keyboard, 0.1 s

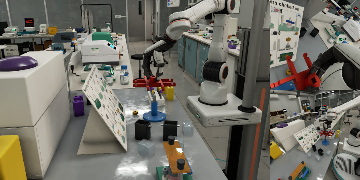R 85 313 1159, 0 100 1, -64 -1 77, 31, tips 22 41 176, 33 93 177, 8 93 178, -14 61 80, -31 59 72. Base. Camera 1374, -1 31 95, 100 2 0

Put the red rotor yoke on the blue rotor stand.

> d1 f1 s6 x15
